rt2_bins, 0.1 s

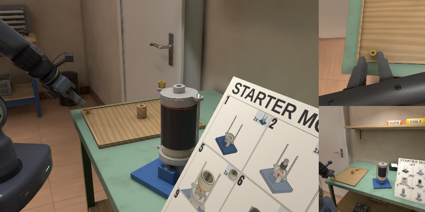R 229 259 57, 46 45 -76, 70 -71 0, 21. Camera 577 -656 394, -9 93 -35, 100 9 -1

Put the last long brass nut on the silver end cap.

0 129 128 128 128 128 128 206
